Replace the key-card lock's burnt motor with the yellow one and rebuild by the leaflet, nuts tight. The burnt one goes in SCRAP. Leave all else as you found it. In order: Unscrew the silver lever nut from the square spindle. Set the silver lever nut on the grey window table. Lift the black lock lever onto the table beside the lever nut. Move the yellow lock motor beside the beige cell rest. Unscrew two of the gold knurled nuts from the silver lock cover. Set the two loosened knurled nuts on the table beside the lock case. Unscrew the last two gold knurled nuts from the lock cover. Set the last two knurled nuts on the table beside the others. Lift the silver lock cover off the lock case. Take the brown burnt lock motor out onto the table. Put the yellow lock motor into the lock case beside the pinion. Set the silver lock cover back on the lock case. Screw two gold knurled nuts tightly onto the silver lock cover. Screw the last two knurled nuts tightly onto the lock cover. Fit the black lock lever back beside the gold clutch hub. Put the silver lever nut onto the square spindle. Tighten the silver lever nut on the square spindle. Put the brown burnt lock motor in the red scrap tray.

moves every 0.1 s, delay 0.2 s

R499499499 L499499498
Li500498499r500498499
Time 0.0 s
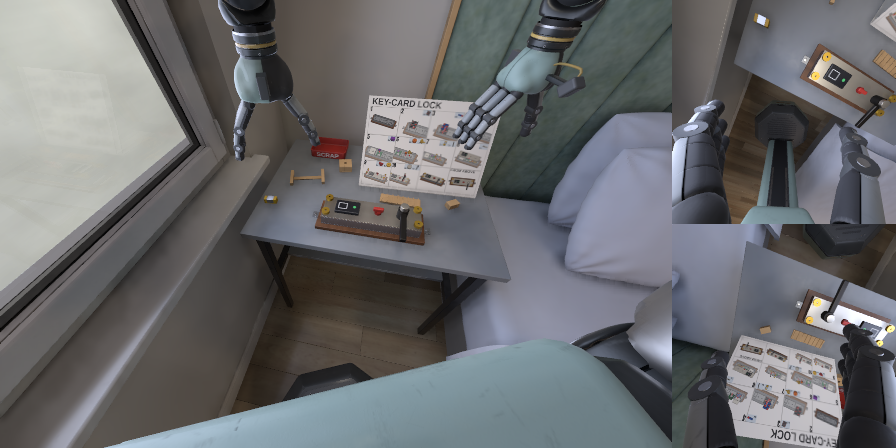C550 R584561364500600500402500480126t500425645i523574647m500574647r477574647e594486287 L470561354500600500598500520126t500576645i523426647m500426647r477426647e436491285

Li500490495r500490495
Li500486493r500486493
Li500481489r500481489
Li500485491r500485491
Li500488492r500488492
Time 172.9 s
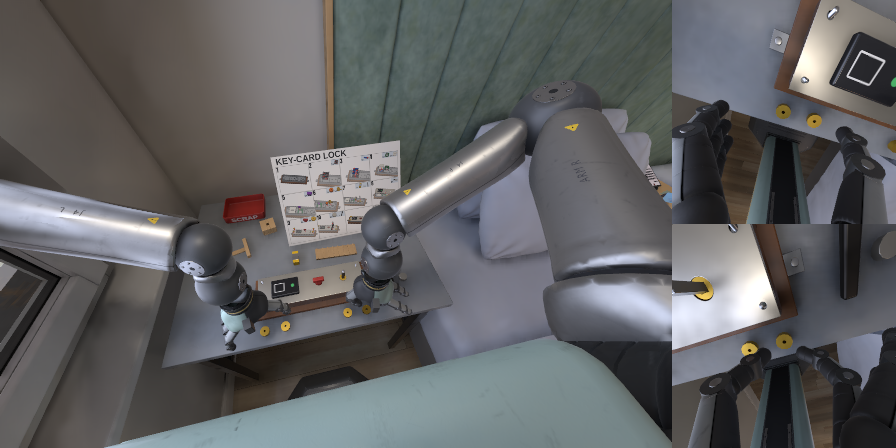C550 R521648306500600501600500495026t500477645i523602629m500520646r477602630e577537330 L452644292500600500587500549120t500570645i523432647m500432647r477432647e387538291

R504476520500553500500r500502498 L513484518500455500500t500493500i500511500m500510500r500511500e511491506
R511480521500554500500 L522490514500454500500t500494500i500511500m500511500r500511500e520497514
R519486519500553500500r500504496 L528495510500454500500t500494500i500511500m500511500r500511500e525501518
R525492518500555500500m500501500r500504496 L531498507500456500500t500493500i500511500m500511500r500511500
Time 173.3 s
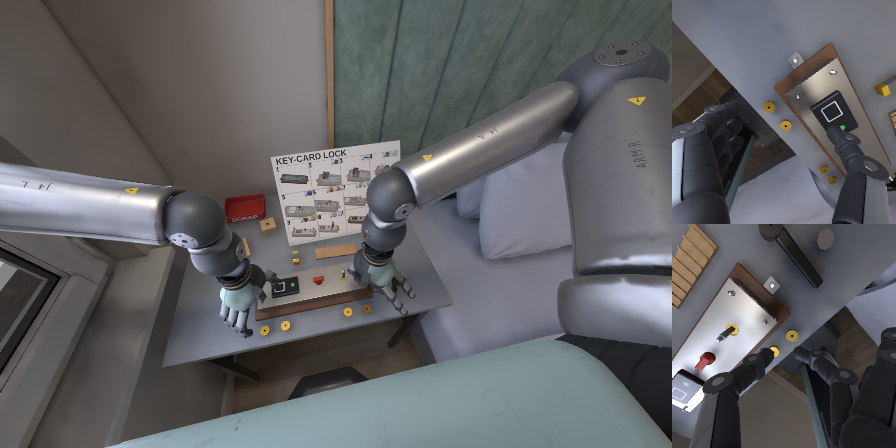C550 R521634313500600501580500441022t500479645i523602629m500519647r477599632e583527326 L454634300500600500542500591097t500560645i523445647m500445647r477445647e389532290

R528497516500554500500 L528500505500470500500t500492499i500510500m500510500r500510500
R528498515501554500500e530507486 L522500504500485500500t500491499i500505500m500505500r500505500
R529498516501554500500e527505484 L512500502t500490500i500504500m500504500r500504500
R528497516501554500500e526505484 L504499500500499500500t500490500i500502500
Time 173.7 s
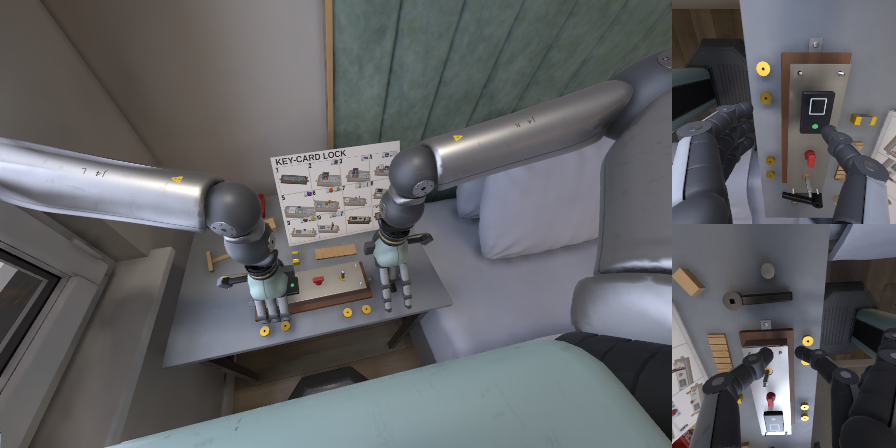C550 R530630321500600500512500401024t500478645i523603629m500520647r477599632e596528320 L466634304500600500484500599077t500553645i523458647m500458647r477458647e399533297

R528497516501554500500e525507484 Lt500494500i500505499m500505499r500505499
R528498515500554499500e522508486 Lt500501500i500501500m500501500r500501500
R528498515500554499500e519509487 Lt500499500
R525497515501550499500e516506488 Lt500496500i500501500m500501500r500501500
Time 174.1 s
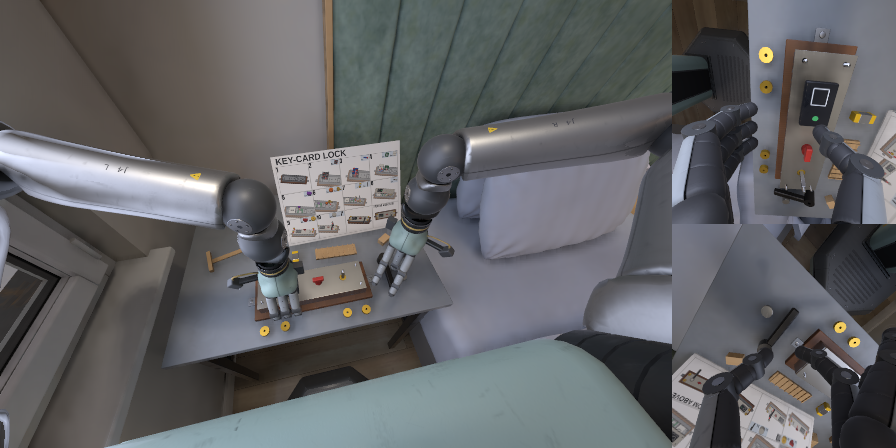C550 R542629328499600501436500423025t500478645i523603629m500521647r477599633e608531313 L469633304500600500479500598063t500543645i523463646m500462646r477462647e402533299

R515498508501531500500e509502492 Lt500483498i500507499m500508499r500508499
R505499502e502500498 Lt500499500i500499500m500499500r500499500
Re499499501 Lt500502500r500497500
hold
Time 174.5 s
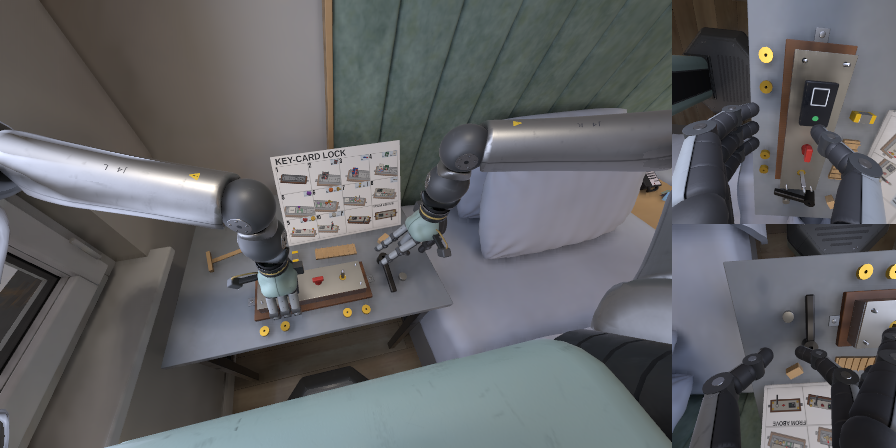C550 R552629334500600500402500481025t500478645i523603629m500521647r477599633e615533307 L469633304500600500479500598056t500538645i523465646m500465646r477465646e402533299

Lm500498500
Lt500501500
R499498498
hold
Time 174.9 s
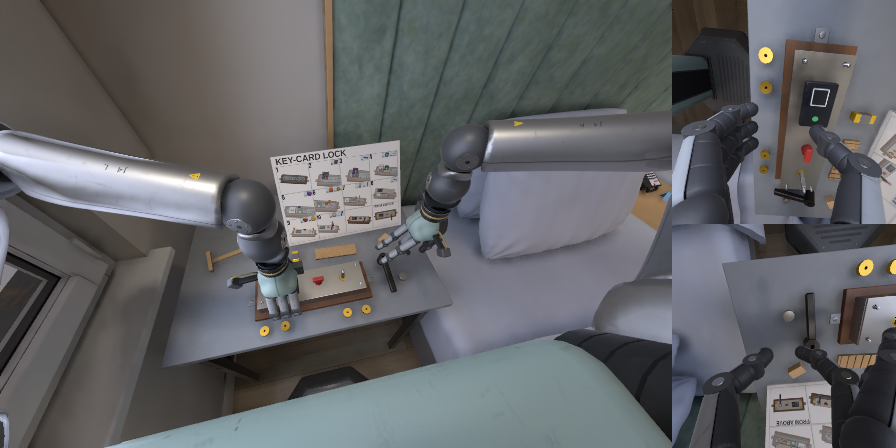C550 R553629334500600500402500482025t500478645i523603629m500521647r477599633e616533307 L469633304500600500479500598060t500539645i523462647m500462646r477462646e402533299

hold
hold
L497504506
L495508514
L493513522
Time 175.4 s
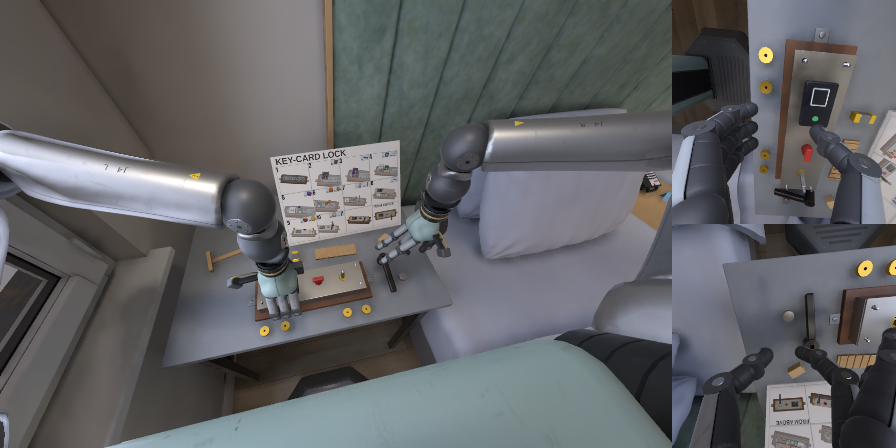C550 R553629334500600500402500481025t500478645i523603629m500521647r477599633e615533307 L469633304500600500479500598060t500539645i523462647m500462646r477462646e402533299

L492515526
L493518520
L496518511
L497517505
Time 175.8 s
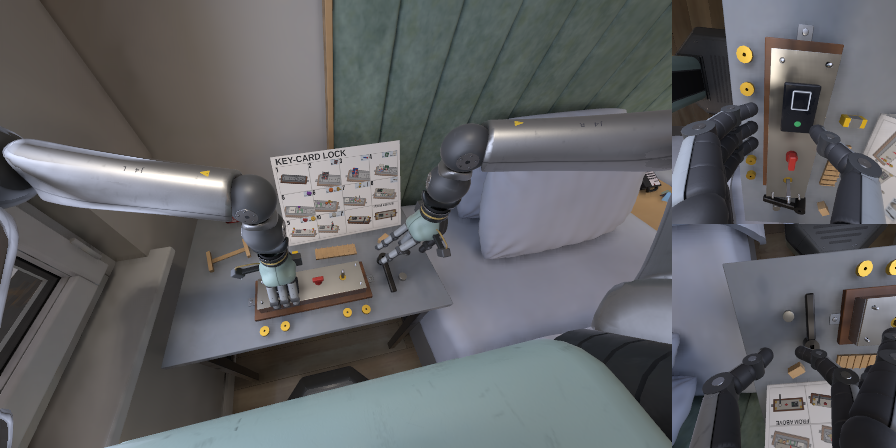C550 R553629334500600500402500481025t500478645i523603629m500521647r477599633e615533307 L467639313500600499479501598060t500539645i523462647m500462646r477462646e401537300

L499513501
L500509499
L500506498
L499503499e502499501
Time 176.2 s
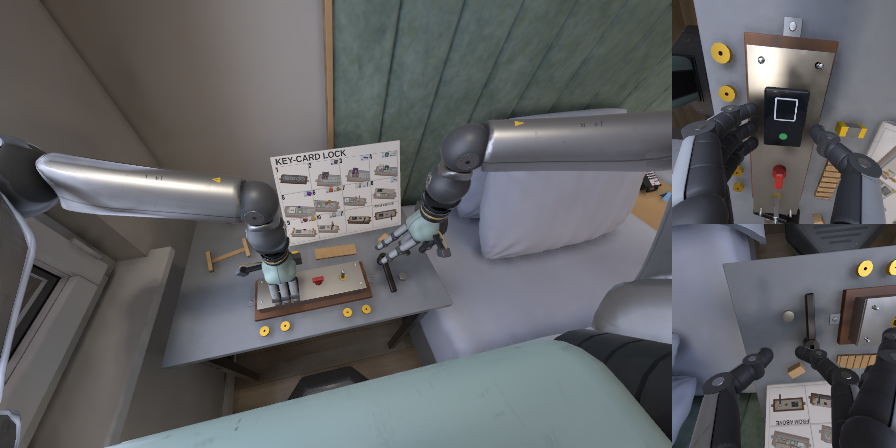C550 R553629334500600500402500481025t500478645i523603629m500521647r477599633e615533307 L466646317500600499479501598060t500539645i523462647m500462646r477462646e402542301

hold
L499501499501500500500
hold
R499499499
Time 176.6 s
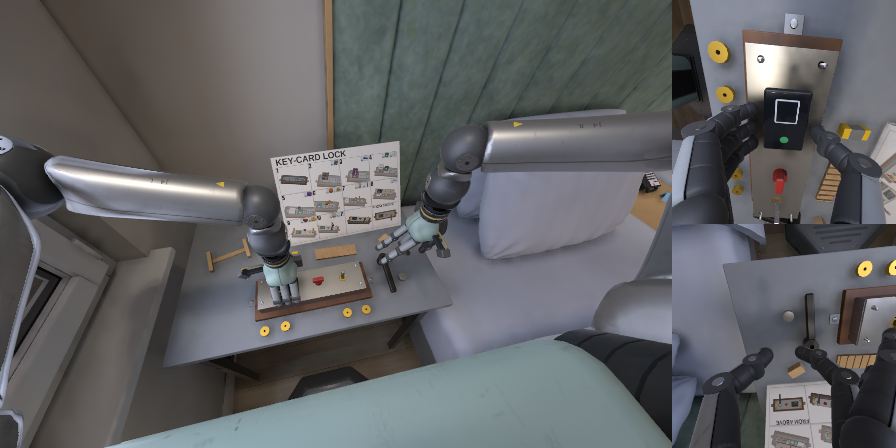C550 R552629334500600500402500481025t500478645i523603629m500521647r477599633e615533307 L466648317500600500479500598060t500540645i523462646m500462646r477462646e402542301

Lt500498500i500501500m500502500r500502500
Lt500495500i500505500m500505500r500505500
Lt500491500i500509500m500509500r500509500
Lt500497500i500502500m500502500r500502500
Lt500486497i500507499m500507499r500506499
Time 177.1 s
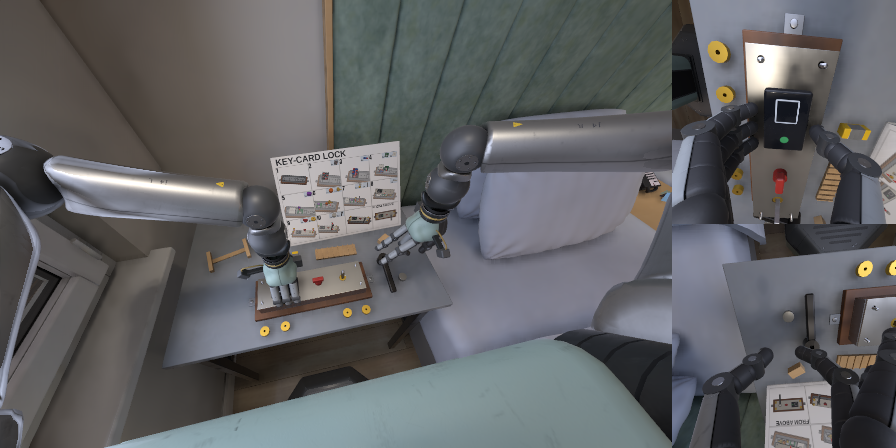C550 R552629334500600500402500481025t500478645i523603629m500521647r477599633e615533307 L466648317500600500479500598058t500539645i523463646m500463646r477463646e402542301

Lt500474492i500513498m500513498r500513498
Lt500465486i500518496m500518496r500518496
L499496498t500468487
L499490498t500466486i500518496m500518496r500519496
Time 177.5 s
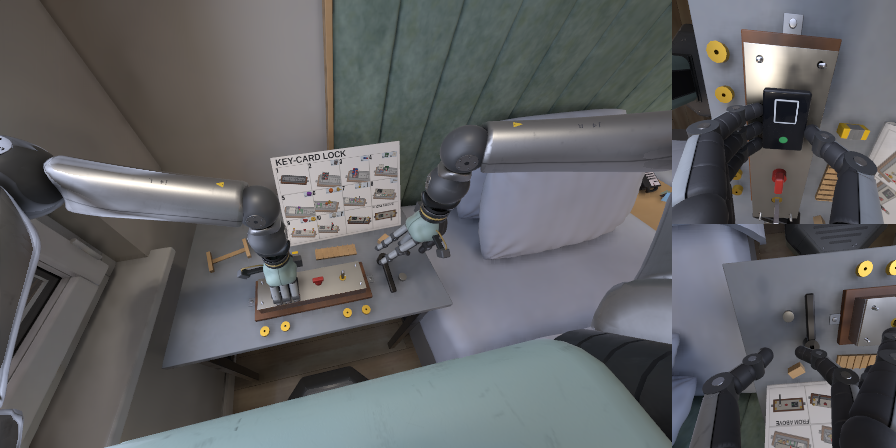C550 R552629334500600500402500481025t500478645i523603629m500521647r477599633e615533307 L466648317500600500479500598045t500532644i523469646m500469646r477469646e402542301

L500484498
L499481498t500467487
L499479498
L498480499
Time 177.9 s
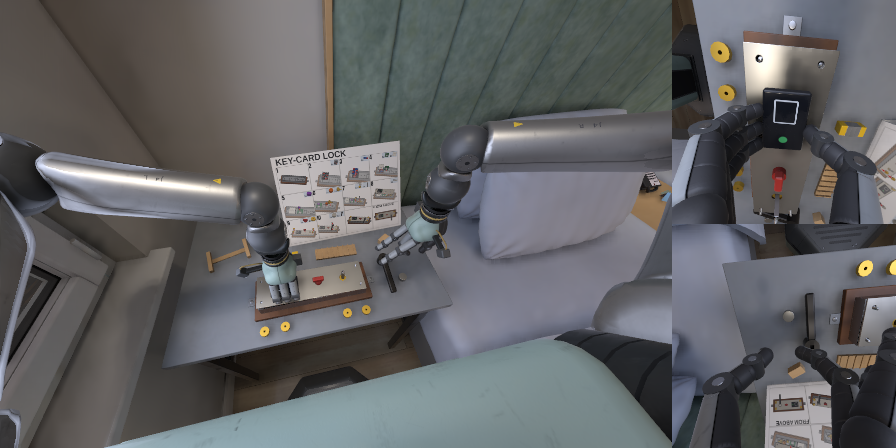C550 R552629334500600500402500481025t500478645i523603629m500521647r477599633e615533307 L466645317500600500479500598044t500531644i523470646m500469646r477469647e402540300

L498480499
L499482499
L500487499
hold
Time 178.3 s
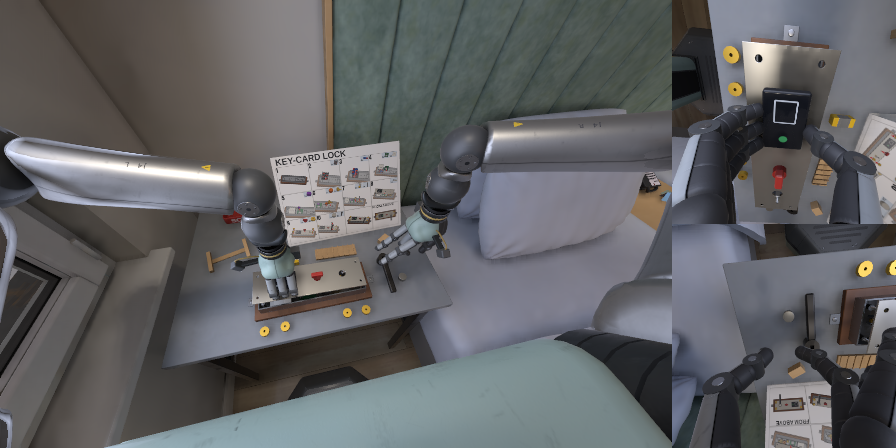C550 R552629334500600500402500481025t500478645i523603629m500521647r477599633e615533307 L466637317499600500479500598044t500531644i523470646m500469646r477469647e401535299

L500498499500500499500
hold
L499497499500501499500
L499488499500509499500
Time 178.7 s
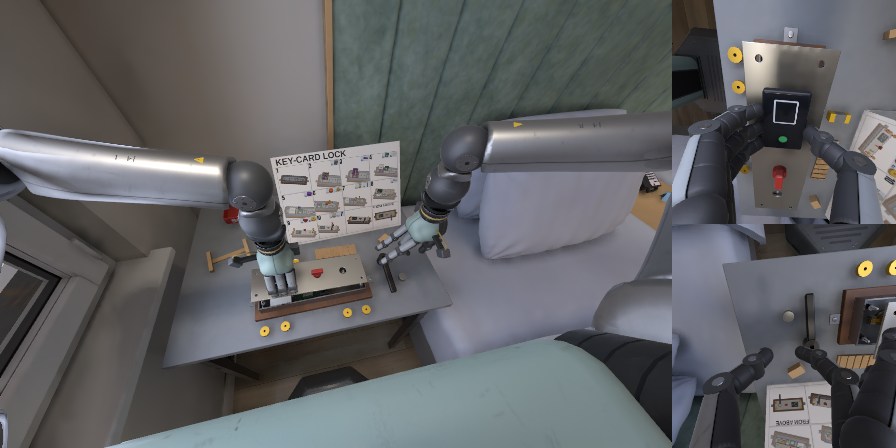C550 R552629334500600500402500481025t500478645i523603629m500521647r477599633e615533307 L466634317500600500479500598044t500531644i523470646m500469646r477469647e401534299

R498499499 L498478499500518499500
R490499498 L490473499499526499500e497473488
R479500496 L481474499499531499500e492467482
R466500495 L470483500499533499500e484477480
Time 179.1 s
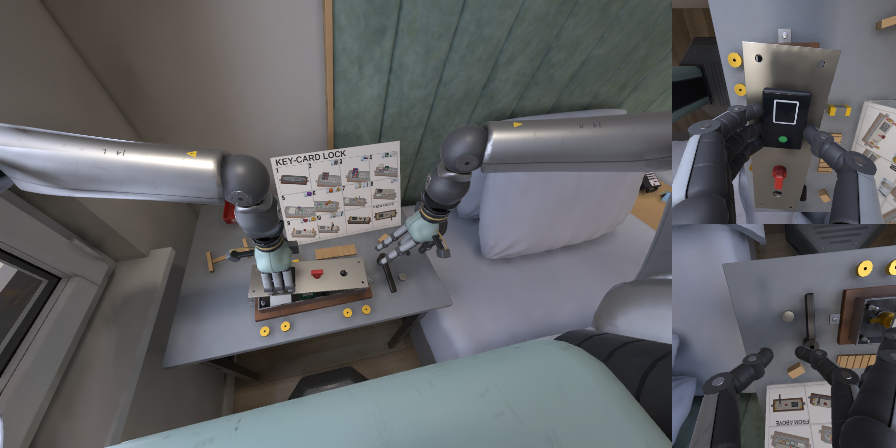C550 R552629334500600500402500481025t500478645i523603629m500521647r477599633e615533307 L466630317500600500493500600044t500531644i523470646m500469646r477469647e400531297

R456499495500499501500 L462493500499534499500e477490480
R451500495500499502500 L460499499499533499500e475497480
R450501494500499502500 L461500499498533499500
R450501493 L461499499498534499500
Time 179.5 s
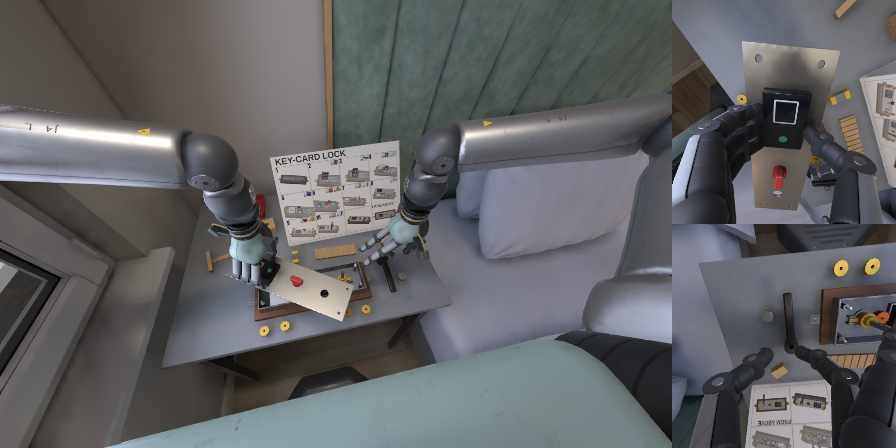C550 R539629333500600500402500481025t500478645i523603629m500521647r477599633e604531316 L454623317500600498541502591044t500531644i523470646m500469646r477469647e393520289

R449500493500499502500 L462500499499534499500
R449500493500499502500 L469510499499533498500
R449500493499499502500e453499514 L477520500498533498500
R450501494499499502500 L488524499498528499500
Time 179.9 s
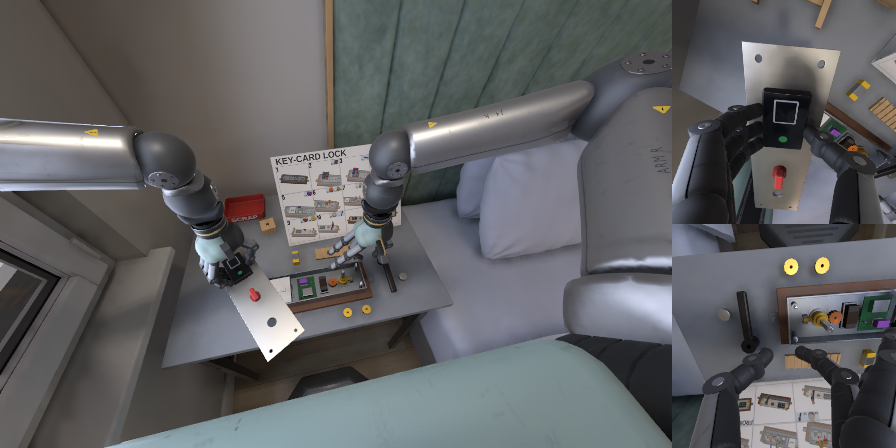C550 R518630331498600500402498480025t500478645i523603629m500521647r477599633e586530325 L437623317499600496580503560044t500531644i523470646m500469646r477469647e383520280

R452502495500499502500 L496521500499521499500
R461511494500499502500 L501512499500512500500
R473520495 L502502499500504500500
R486524497500499501500
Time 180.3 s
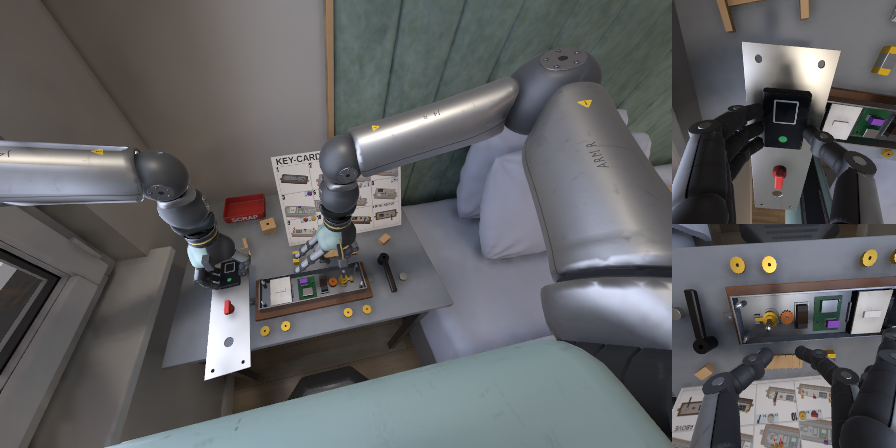C550 R496630328496600499402496478025t500478645i523603629m500521647r477599633e566531330 L431633317499600494597502522043t500531644i523470646m500469646r477469647e382524280

R497521499 Lm500519495r500520494
R501512499
hold
hold
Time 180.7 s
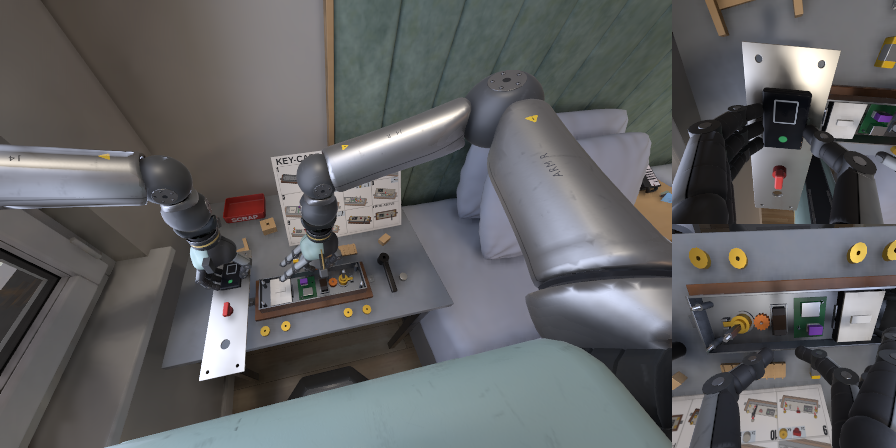C550 R488640327495600498403495477025t500478645i523603629m500521647r477599633e558537332 L431634317499600494598502519043t500531644i523470646m500469646r477469647e382525281

R501499499500500501500
hold
hold
hold
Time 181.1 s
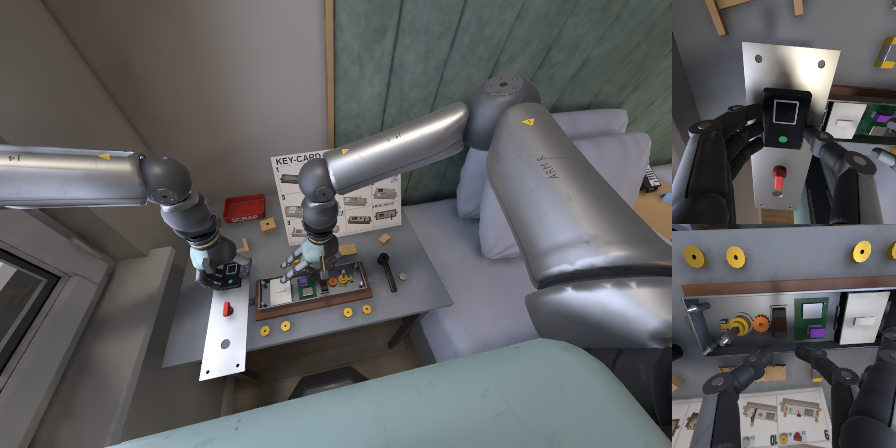C550 R488641327495600498403494477025t500478645i523603629m500521647r477599633e558538333 L431634317499600494598502519043t500531644i523470646m500470646r477470647e382525281

hold
R502500499
R502500500
hold
R501499499
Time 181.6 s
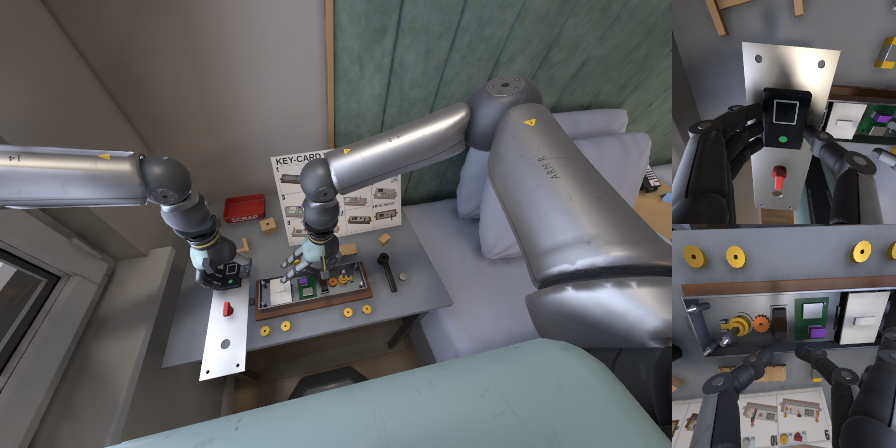C550 R489641327494600498403494477025t500478645i523603629m500521647r477599633e559538333 L431634317499600494598502519043t500531644i523470646m500470646r477470647e382525281

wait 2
R501510498
R501521497501499500500e495511502
R501524497
R501519499
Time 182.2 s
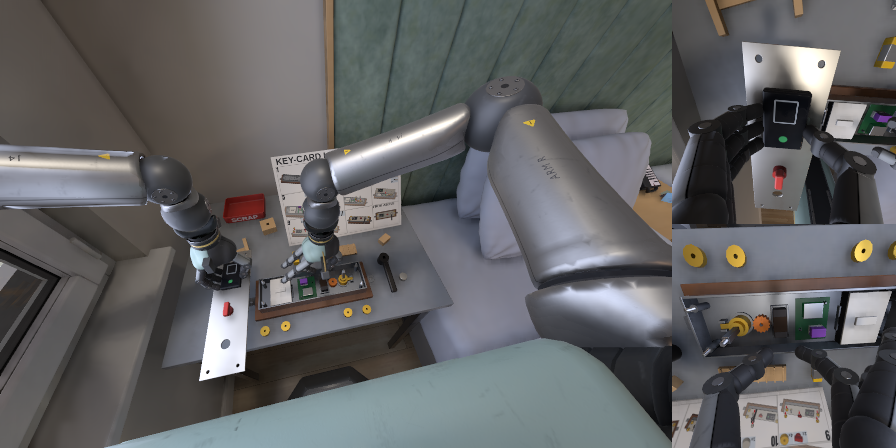C550 R489642327494600498403494477025t500478645i523603629m500521647r477599633e559539333 L431634317499600494598502519043t500531644i523470646m500470646r477470647e382525281

R501514499
R501509499
R501505499
R501501499
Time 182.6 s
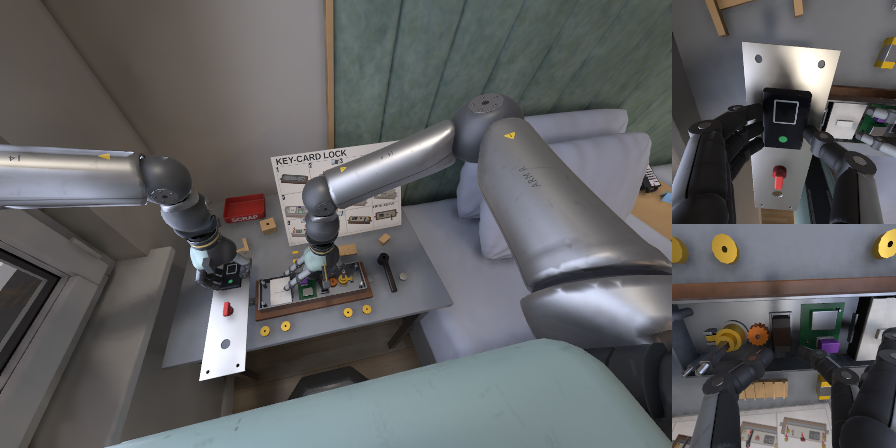C550 R489651327494600499403494476025t500478645i523603629m500521647r477599633e557545333 L431634317499600494598502519043t500531644i523470646m500470646r477470647e382525281

hold
hold
Rt500502500m500498500
Rt500505500m500494500
Rt500505500
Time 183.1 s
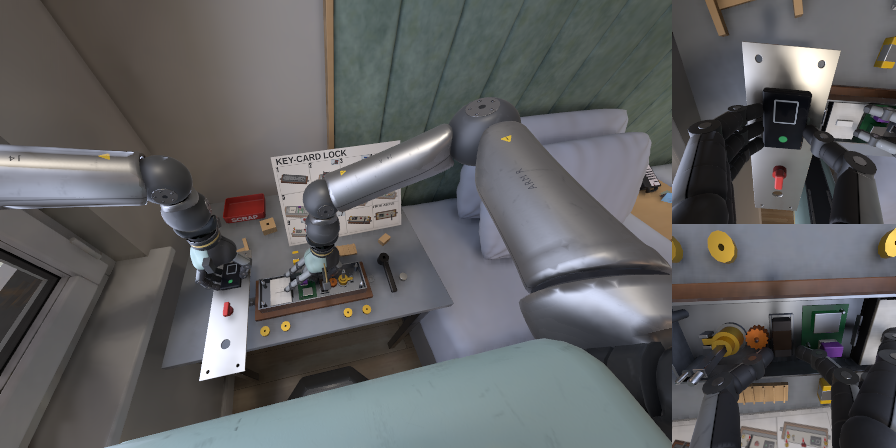C550 R489653327494600499403494476025t500478645i523603629m500521647r477599633e557546333 L431634317499600494598502519043t500531644i523470646m500470646r477470647e382525281

Rt500505500m500494500
Rt500502499i500499501m500496498r500503497 Lt500468488r500520493
Rt500506497i500495504m500490495r500501499
Rt500510496i500494505m500484493r500498502
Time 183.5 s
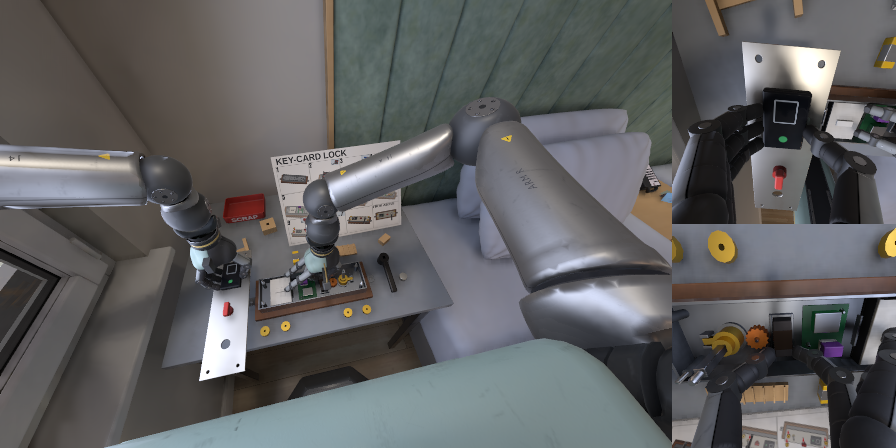C550 R489653327494600499403494476017t500482645i523603629m500516647r477599633e557546333 L431634317499600494598502519043t500531644i523470646m500470646r477470647e382525281

Rt500510496i500494505m500485494r500495504
Rt500511496i500494505r500495504
Ri500494505r500495504
Ri500493505r500495503
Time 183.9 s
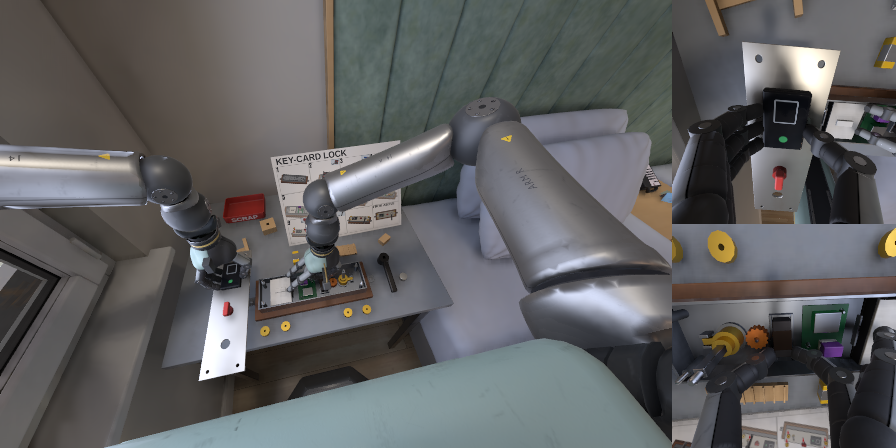C550 R489653327494600499403494476015t500482645i523596634m500515646r477595636e557546333 L431634317499600494598502519043t500531644i523470646m500470646r477470646e382525281

hold
Rr500496503
R501498499i500496502r500493504
R501493499
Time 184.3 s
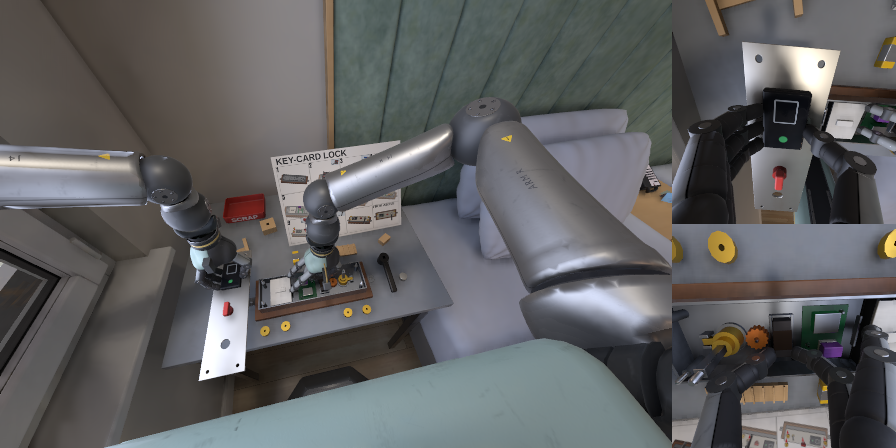C550 R489653327494600499403494476015t500482645i523589640m500515646r477592638e557546333 L431634317499600494598502519043t500531644i523470646m500470646r477470646e382525281

R500487500i500496502r500496503
R500481500i500495503r500495503
R501478499
R501484499i500496502r500502499
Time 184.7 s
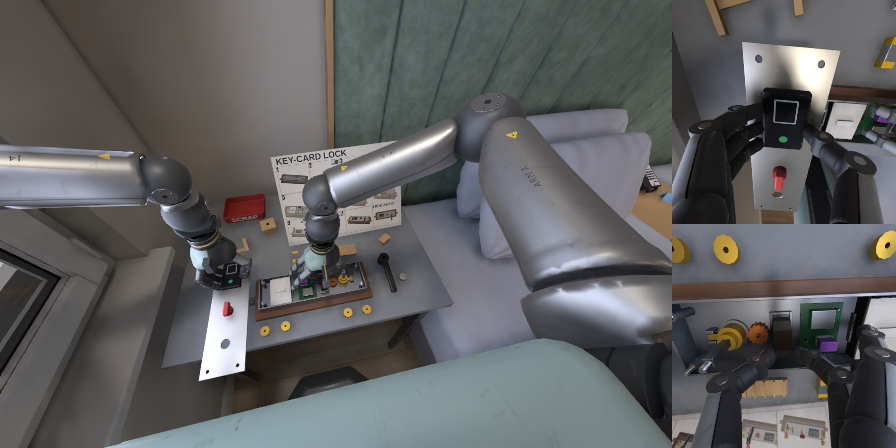C550 R489649327494600499403494476015t500482645i523585642m500515646r477587641e557544333 L431634317499600494598502519043t500531644i523470646m500470646r477470646e382525281

R501494499
hold
hold
Ri500507496
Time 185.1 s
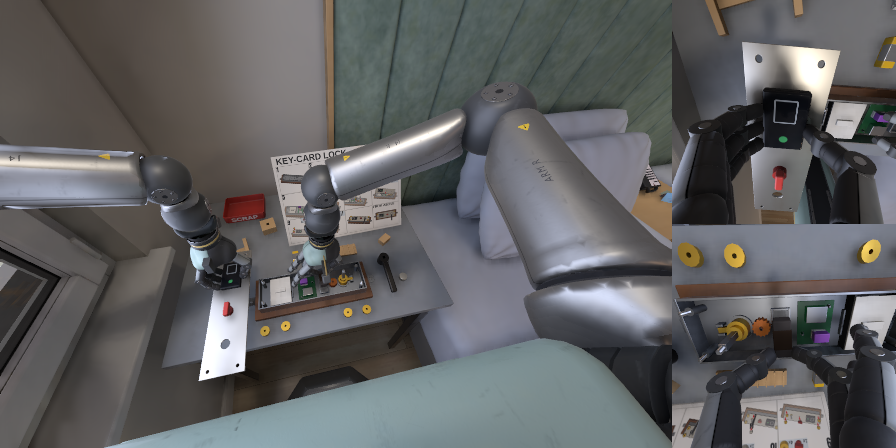C550 R489644327494600499403494476015t500482645i523580645m500515646r477585642e558540333 L431634317499600494598502519043t500531644i523470646m500470646r477470646e382525281

Rr500503498
Ri500507496
Ri500507496
Ri500507496r500503498
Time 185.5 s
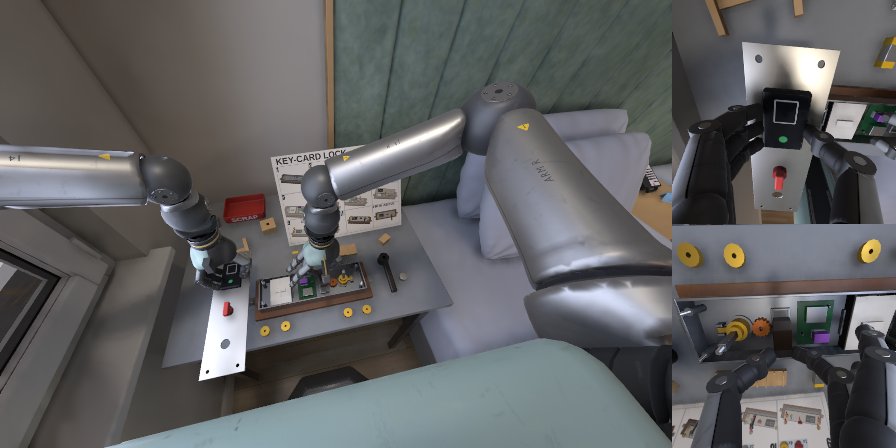C550 R489644327494600499403494476015t500482645i523585641m500515646r477588641e558540333 L431634317499600494598502519043t500531644i523470646m500470646r477470646e382525281

Ri500506496
Ri500506496
Rr500502498
hold
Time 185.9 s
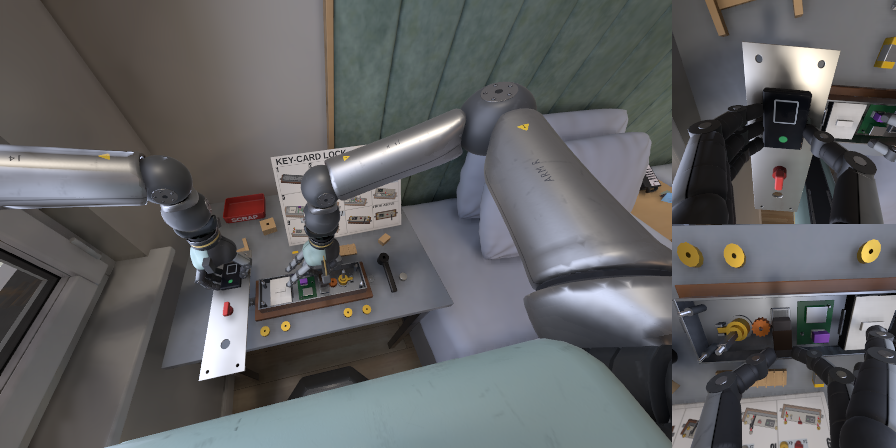C550 R489644327494600499403494476015t500482645i523593637m500515646r477590639e558540333 L431634317499600494598502519043t500531644i523470646m500470646r477470646e382525281

hold
R501487499e502491499
R500477497500498500500e501482497
R499477491501486500500
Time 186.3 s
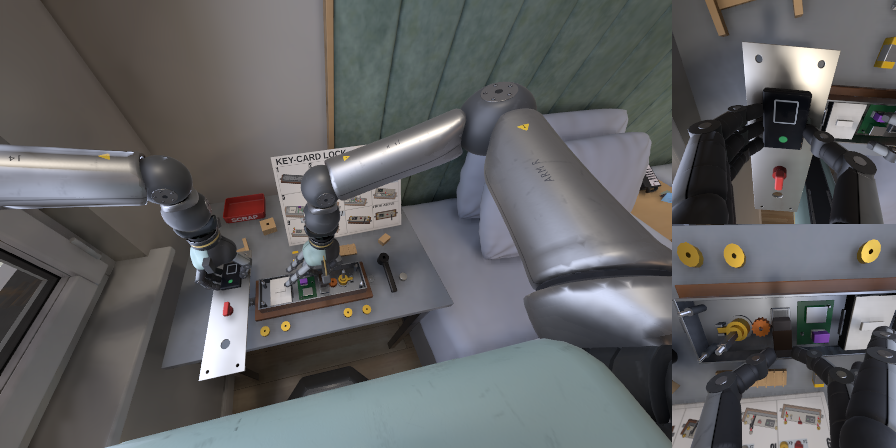C550 R489644327494600499403494476015t500482645i523597634m500515646r477588641e558540333 L431634317499600494598502519043t500531644i523470646m500470646r477470646e382525281

R498483483501471500500
R497490480502460499500
R497497479502453499500
R497499480502450499500e485488497 L500498499t500468489m500519494
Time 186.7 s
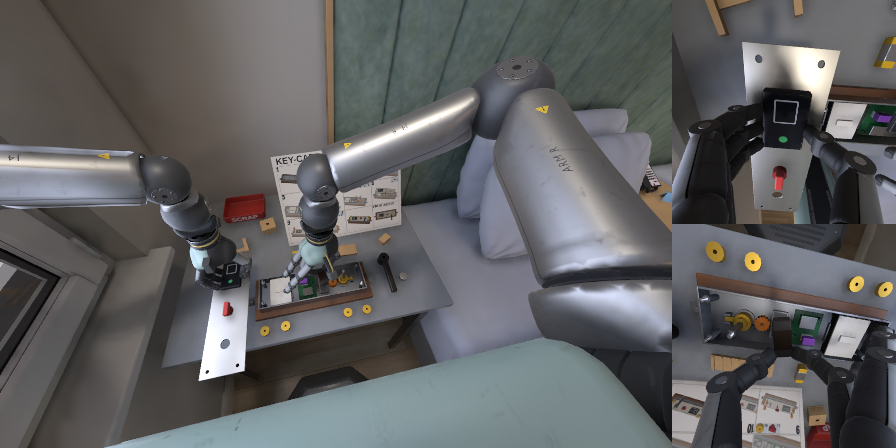C550 R488635322495600499414495449015t500482645i523597634m500515646r477587641e558533332 L431634317499600494598502519043t500531644i523470646m500470646r477470646e382525281

R497499480502451499500e483487496
R497499480502450499500e483489496
R497499480501451499500e484491496
R497499481501451499500e483491495
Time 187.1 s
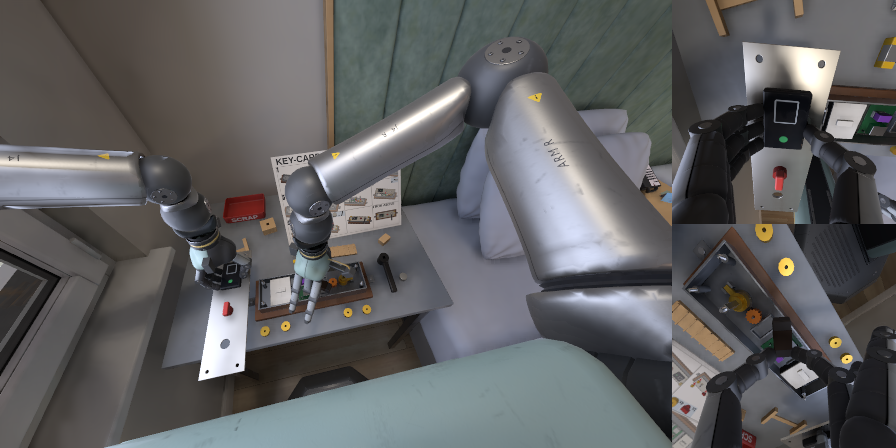C550 R487635314497600499471499404015t500482645i523597634m500515646r477587641e551528330 L431634317499600494598502519043t500531644i523470646m500470646r477470646e382525281

R497499480501450499500e482491494
R498500480501450499500e483491494
R498501480501451499500
R497503481500451498500
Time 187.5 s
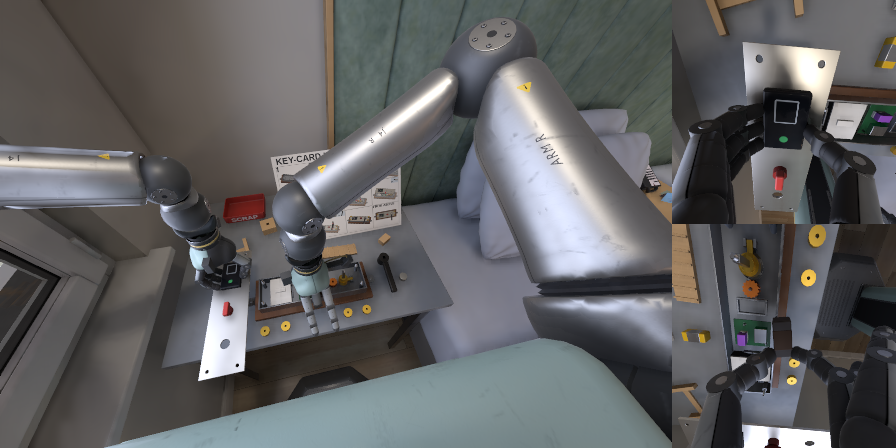C550 R485635305499600500545500411015t500482645i523597634m500515646r477587641e544523328 L431634317499600494598502519043t500531644i523470646m500470646r477470646e382525281

R498505482500450498500
R498509484500451499500e481497494
R498513485499451499500e480499494
R499519488499456498500
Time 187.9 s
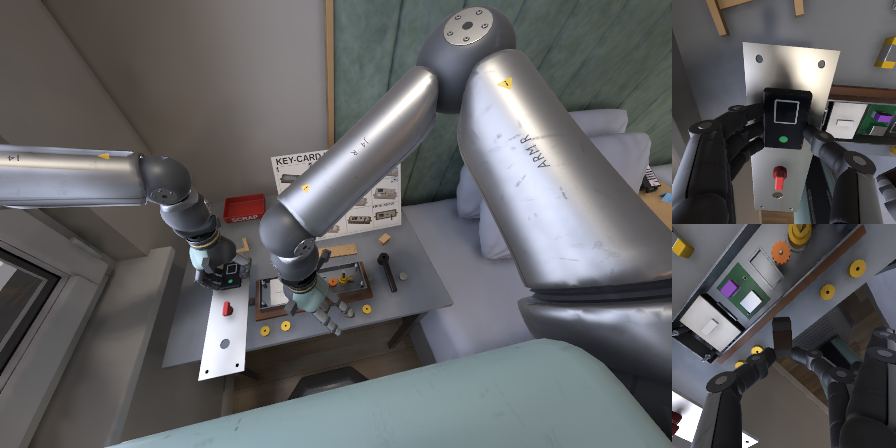C550 R484637298502600501594499465015t500482645i523597634m500515646r477587641e535521325 L431634317499600494598502519043t500531644i523470646m500470646r477470646e382525281

R500524492500464499500
R501528496500478500500
R501529499
R501524499500499500500
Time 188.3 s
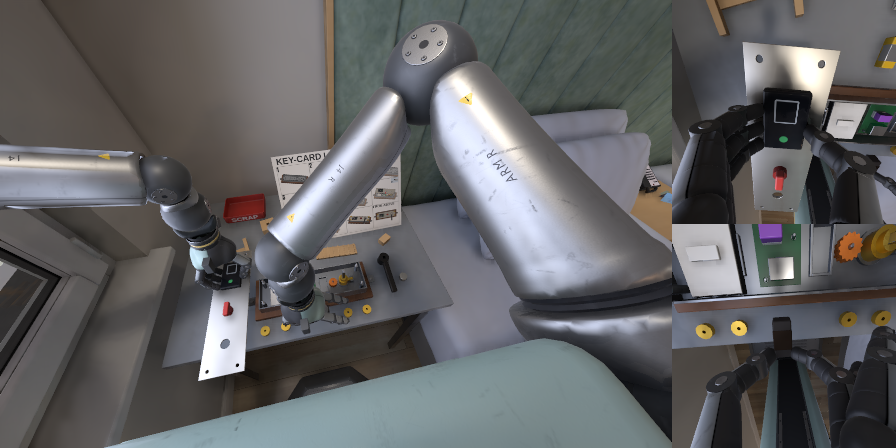C550 R483647294503600501597496524015t500482645i523597634m500515646r477587641e526523323 L431634317499600494598502519043t500531644i523470646m500470646r477470646e382525281

R501516499
R501511499
R501507498e502512504
R501503499
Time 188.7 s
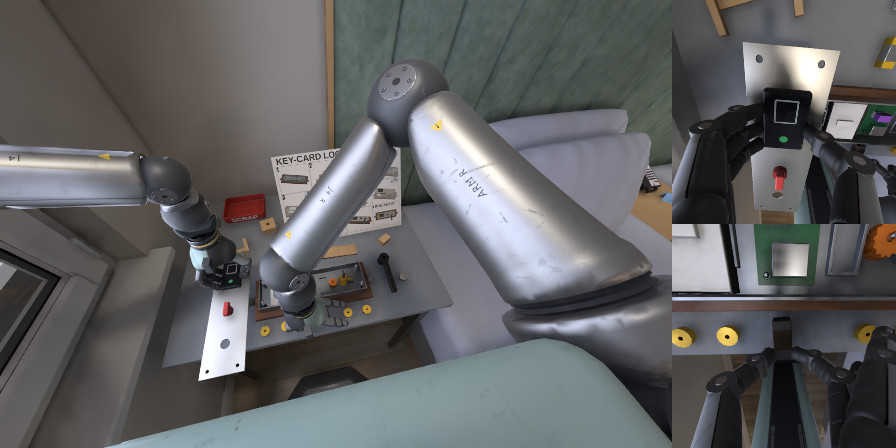C550 R483656294504600501596496527015t500482645i523597634m500515646r477587641e522531324 L431634317499600494598502519043t500531644i523470646m500470646r477470646e382525281

hold
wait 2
Rt500505498i500501499m500493497r500502499
Rt500501500i500501500m500499500r500501500
Rt500499500m500501500
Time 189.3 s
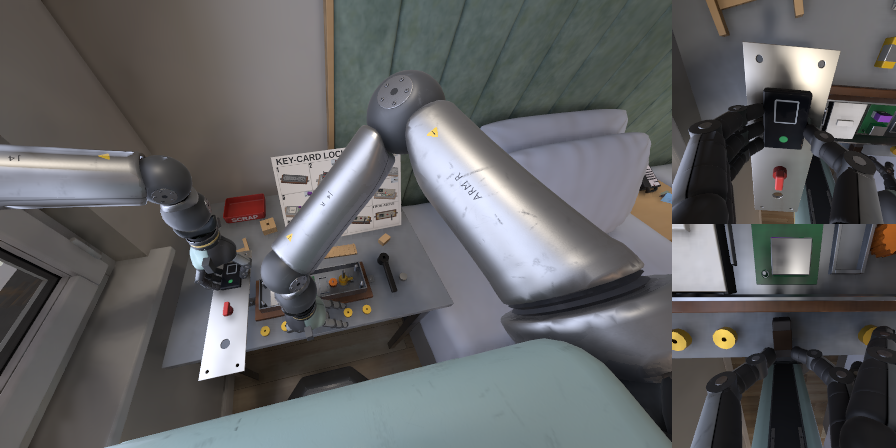C550 R483658294503600501596496527015t500482645i523597634m500515646r477587641e522535325 L431634317499600494598502519043t500531644i523470646m500470646r477470646e382525281

Rt500499500
Rt500499500i500501500r500499501
Rt500499500i500499501m500501500r500499500
Rt500497500i500500501m500503500r500501500
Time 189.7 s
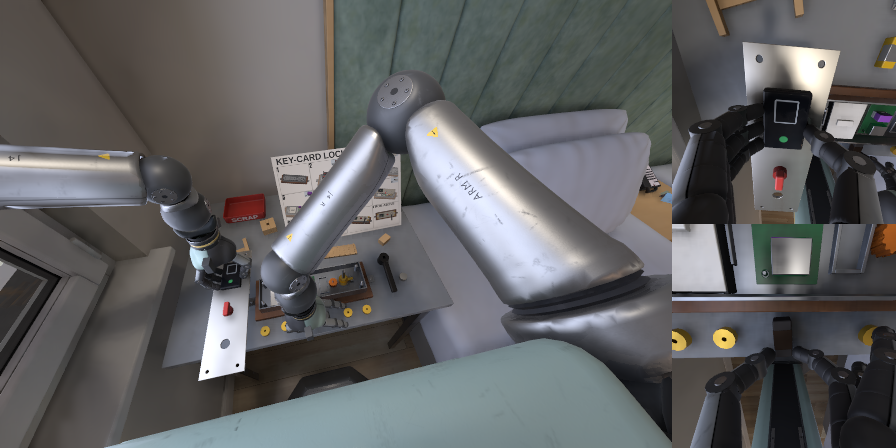C550 R483658294503600501596496527019t500481645i523597634m500517647r477588641e522535325 L431634317499600494598502519043t500531644i523470646m500470646r477470646e382525281

hold
Ri500503498r500507495
Ri500505496r500510493
Ri500505496r500510492
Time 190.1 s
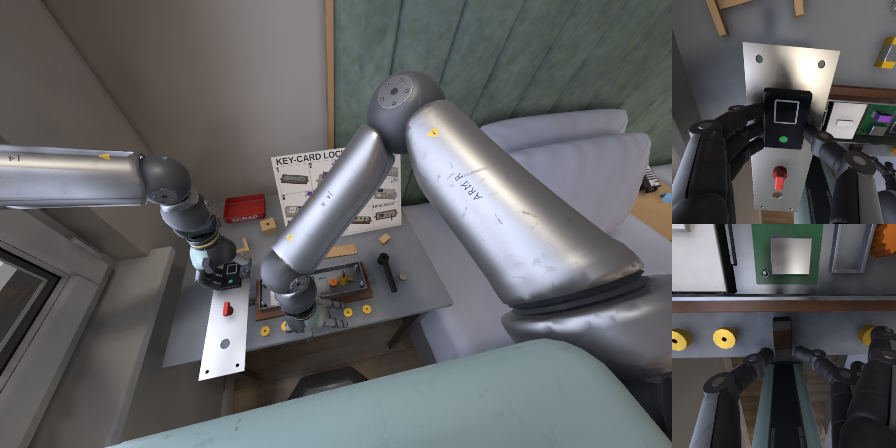C550 R483658294503600501596496527023t500478645i523596635m500519647r477587641e522535325 L431634317499600494598502519043t500531644i523470646m500470646r477470646e382525281

Ri500503497r500509493
Ri500502498r500504496
Rr500506494
Rr500504496
